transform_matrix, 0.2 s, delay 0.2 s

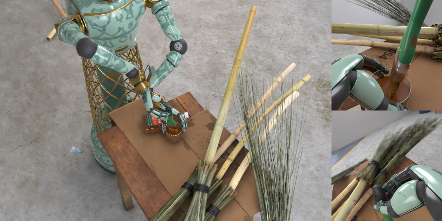R 485 8 216, 50 69 -52, 67 -69 -27, 9, tips 13 26 105, 18 47 104, 4 48 104. L 460 41 48, 62 -31 -72, -45 -89 0, 64, tips 13 -2 105, 17 -78 105, 3 -79 105. Camera 1531 -519 1589, -58 29 -76, 50 87 -5
right matrix: 0.546 0.670 0.503 0.485 0.218 -0.693 0.688 0.008 0.809 -0.266 -0.524 0.216; gripper: 0.009; thumb: 0.013 0.026 0.105; index: 0.018 0.047 0.104; middle: 0.004 0.048 0.104
left matrix: 0.641 -0.448 0.623 0.460 -0.322 -0.894 -0.311 0.041 0.696 -0.001 -0.718 0.048; gripper: 0.064; thumb: 0.013 -0.002 0.105; index: 0.017 -0.078 0.105; middle: 0.003 -0.079 0.105

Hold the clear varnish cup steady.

right matrix: 0.637 0.634 0.439 0.500 0.112 -0.639 0.761 -0.009 0.763 -0.436 -0.477 0.181; gripper: 0.000; thumb: 0.013 0.039 0.101; index: 0.017 0.041 0.102; middle: 0.004 0.042 0.101
left matrix: 0.642 -0.448 0.623 0.460 -0.322 -0.894 -0.311 0.041 0.696 -0.001 -0.718 0.048; gripper: 0.049; thumb: 0.013 -0.016 0.104; index: 0.017 -0.069 0.106; middle: 0.003 -0.076 0.105
